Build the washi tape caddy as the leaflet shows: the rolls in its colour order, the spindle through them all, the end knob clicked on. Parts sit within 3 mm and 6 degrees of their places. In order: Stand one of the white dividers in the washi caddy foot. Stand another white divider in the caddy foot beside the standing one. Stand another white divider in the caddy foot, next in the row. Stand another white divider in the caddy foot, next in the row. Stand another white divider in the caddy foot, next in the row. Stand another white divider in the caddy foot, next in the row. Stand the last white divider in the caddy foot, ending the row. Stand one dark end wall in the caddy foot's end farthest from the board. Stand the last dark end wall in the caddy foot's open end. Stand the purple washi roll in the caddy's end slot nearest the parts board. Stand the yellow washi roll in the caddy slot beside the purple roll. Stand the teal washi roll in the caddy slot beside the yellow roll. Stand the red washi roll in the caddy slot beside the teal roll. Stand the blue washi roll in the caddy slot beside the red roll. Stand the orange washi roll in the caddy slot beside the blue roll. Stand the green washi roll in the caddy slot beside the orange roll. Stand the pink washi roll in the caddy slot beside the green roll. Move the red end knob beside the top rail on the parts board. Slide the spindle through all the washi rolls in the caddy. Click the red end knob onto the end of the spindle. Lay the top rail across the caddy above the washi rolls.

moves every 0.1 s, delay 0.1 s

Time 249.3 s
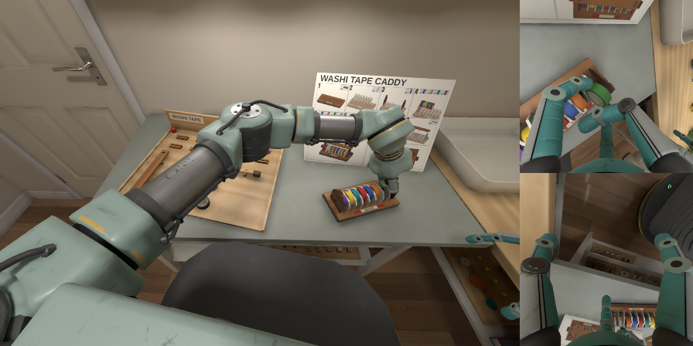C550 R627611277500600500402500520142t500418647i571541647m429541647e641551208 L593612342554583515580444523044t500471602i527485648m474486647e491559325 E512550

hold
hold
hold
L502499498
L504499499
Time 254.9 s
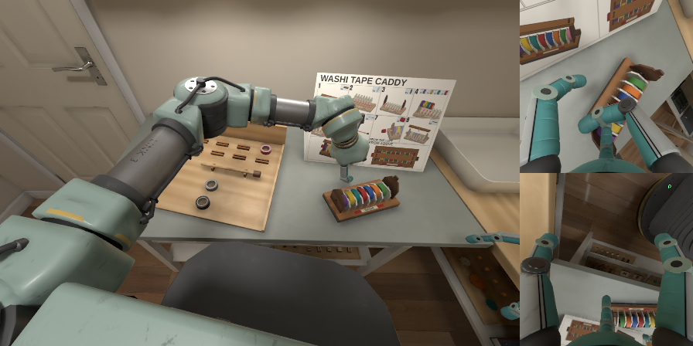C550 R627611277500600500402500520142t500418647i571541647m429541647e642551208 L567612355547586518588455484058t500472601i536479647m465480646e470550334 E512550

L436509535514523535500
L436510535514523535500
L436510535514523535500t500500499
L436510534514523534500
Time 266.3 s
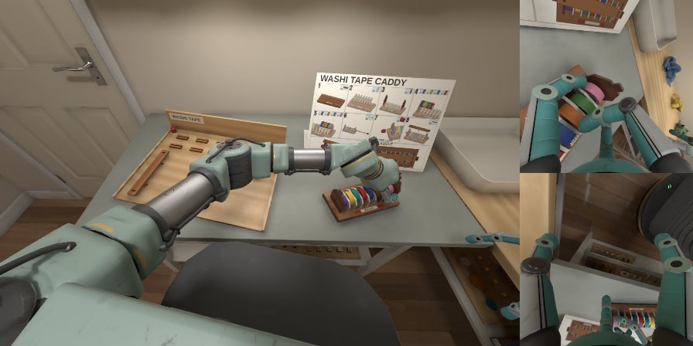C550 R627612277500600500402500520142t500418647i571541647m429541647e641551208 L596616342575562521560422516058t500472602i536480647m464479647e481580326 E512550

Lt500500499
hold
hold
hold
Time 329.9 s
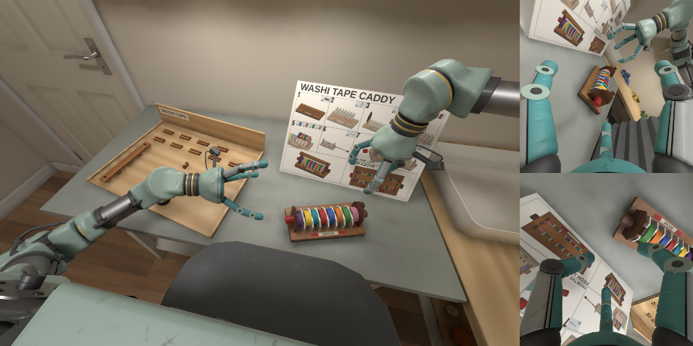C550 R573603337494600500400494493080t500472647i550529647m450529647e620532283 L496606330599514509514401501142t500580647i570460647m431460647e383607282 E512550

L455502517502505515500t500492499i491505499m509505499
L451502519503505517500t500494500i491506500m509505500
L449503519503505517500t500495500i490506500m509506500
L447503520503505518500t500494500i490506500m510506500
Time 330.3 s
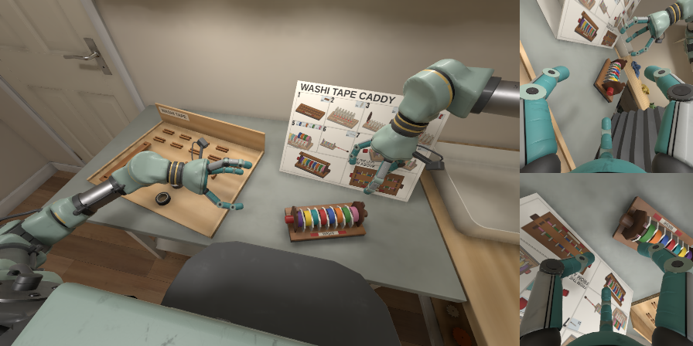C550 R573603337494600500400494493080t500472647i550529647m450529647e620532283 L483608335596529505529404497115t500567647i556468647m444467647e376596284 E512550

L447503520503505518500t500493500i490506500m510506500
L447503521503505519500t500492500i490506500m510505500
L447503521503505519500t500492500i490506498m510506499
L447502521503505519500t500492500i490506494m510506495
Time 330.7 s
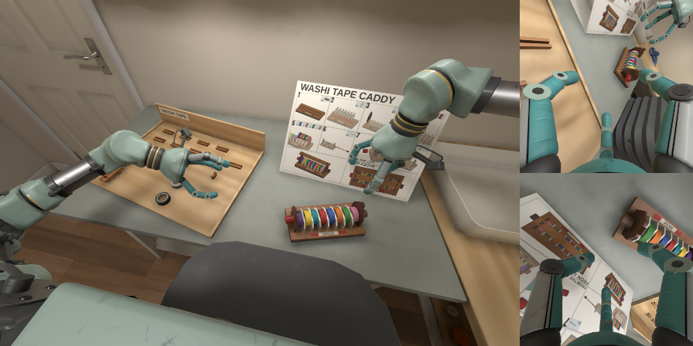C550 R573603337494600500400494493080t500472647i550529647m450529647e620532283 L466610342588547501547412492091t500559647i544475647m455474647e371585285 E512550

L447502520503506518500t500492500i489506490m510506491
L447502520503505518500t500491500i489506488m512507487
L448503520503505518500t500489495i496502494m504502494
L448503519503505519500t500488491i497502495m504502494
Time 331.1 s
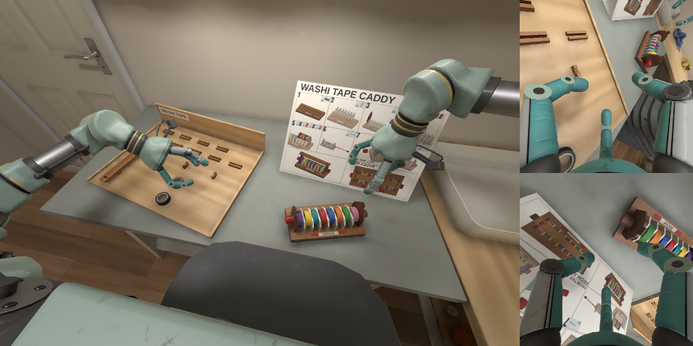C550 R573603337494600500400494493080t500472647i550529647m450529647e620532283 L448612349577564498563424486063t500548647i530483637m469482638e369577288 E512550

L448503519502505519500t500488488
L448503520503505519500t500490494i497501498m503501498
L448503520503505519500t500497502i496502498m503502498
L449504520503506519500t500501501i499500500m500501500
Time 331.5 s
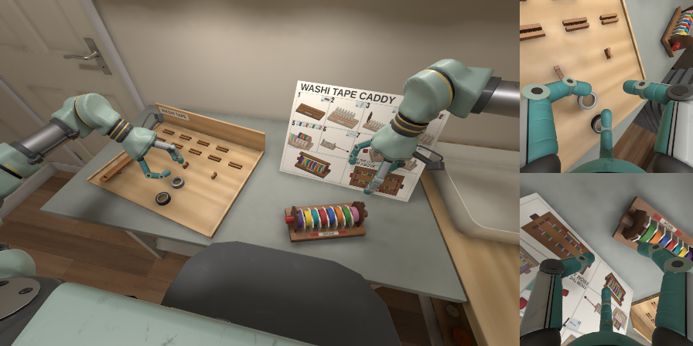C550 R573603337494600500400494493080t500472647i550529647m450529647e620532283 L431614356562578497576438480048t500533636i527485632m473484633e369571291 E512550

L449504520503506519500t500499496
L449503520503505519500t500499497i499501499m502501499
L449503519503505519500t500500498i501499500m499499500
L448503519503505519500t500499498
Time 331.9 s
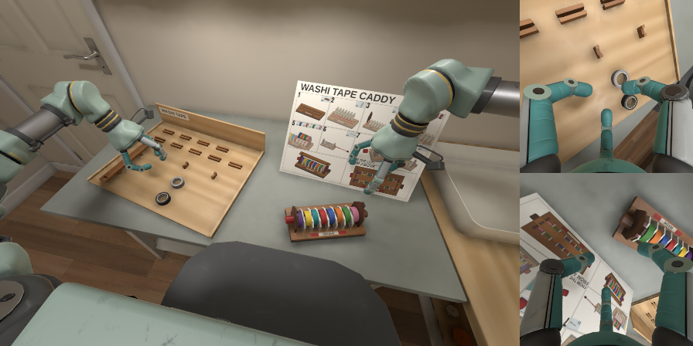C550 R573603337494600500400494493080t500472647i550529647m450529647e620532283 L414616362545589496585455473045t500532635i526485632m474485632e371568296 E512550

L448504519503505519500i502499501m499499501
L449504520503505519500
L450504520503505519500
L451505519503505518500
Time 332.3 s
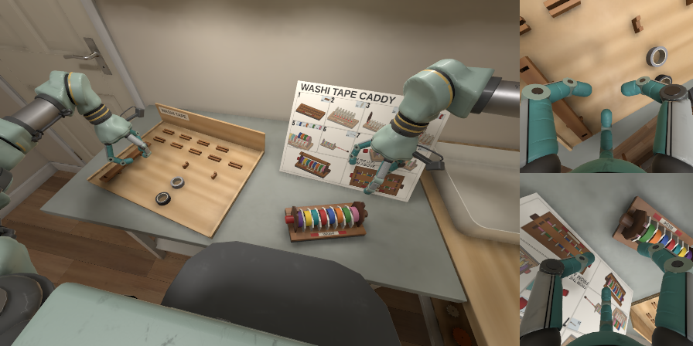C550 R573603337494600500400494493080t500472647i550529647m450529647e620532283 L396618369526596497591474467046t500531633i527485632m473485633e374564300 E512550

L453506517503505517500
L459509515503505515500
L466511512502504513500
L478509508502502509500
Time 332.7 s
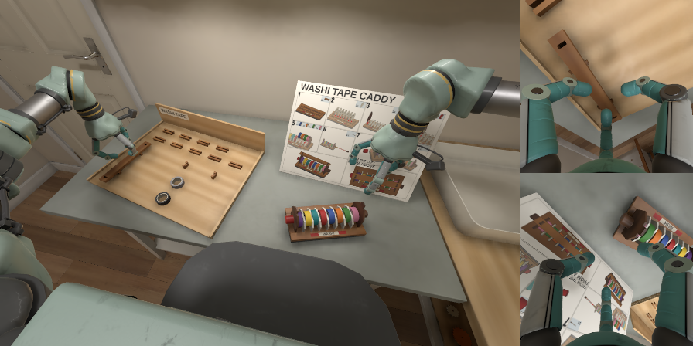C550 R573603337494600500400494493080t500472647i550529647m450529647e620532283 L380620375508600499592492462046t500531633i527485632m473485633e377562305 E512550

hold
hold
hold
hold
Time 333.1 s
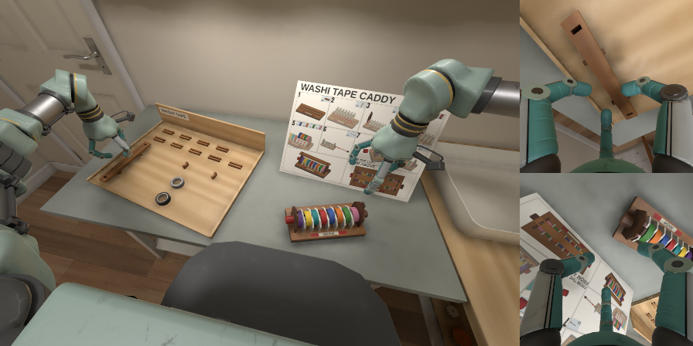C550 R573603337494600500400494493080t500472647i550529647m450529647e620532283 L374623377500600500592499460046t500531633i527485632m473485633e379563306 E512550

hold
hold
hold
L502498498
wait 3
L502510499
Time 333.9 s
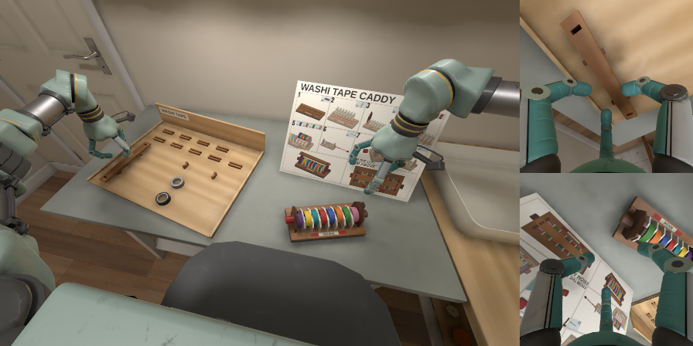C550 R573603337494600500400494493080t500472647i550529647m450529647e620532283 L375623377500600500592500460046t500531633i527485632m473485633e379563306 E512550

L503521499
L503528499
L502526498
L501517498
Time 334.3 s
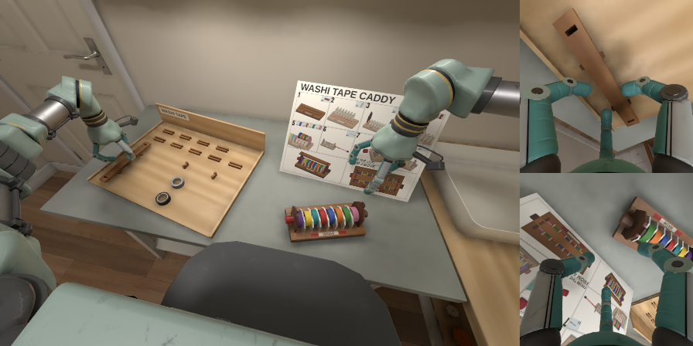C550 R573603337494600500400494493080t500472647i550529647m450529647e620532283 L375628377500600500592500460046t500531633i527485632m473485633e379565307 E512550

hold
hold
hold
hold
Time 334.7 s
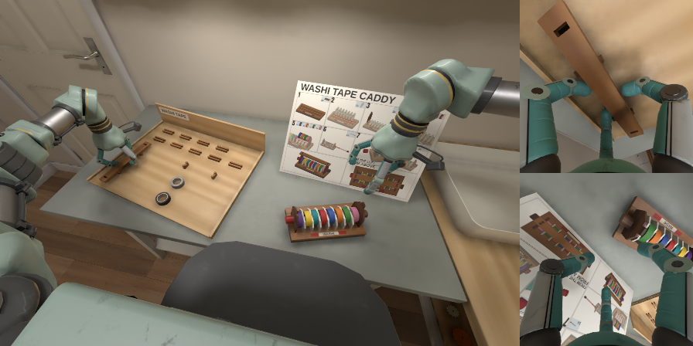C550 R573603337494600500400494493080t500472647i550529647m450529647e620532283 L375633377500600500592500460046t500531633i527485632m473485633e380567307 E512550

Lt500493500i493504500m507504500
Lt500490500i490506500m510506500
Lt500488500i490506500m511506500
Lt500501499i489507499m499500499
Lt500499498i499503498m501503498
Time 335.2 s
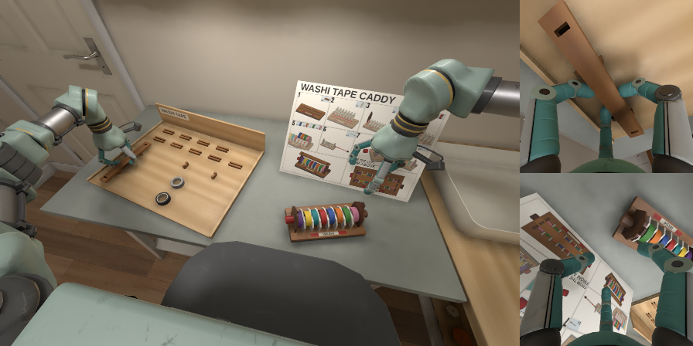C550 R573603337494600500400494493080t500472647i550529647m450529647e620532283 L375633377500600500592500460034t500526634i521486634m480487634e380567307 E512550

Lt500498497i500503497m502504497
Li503501498m502503498
Li502502499m501503499
hold
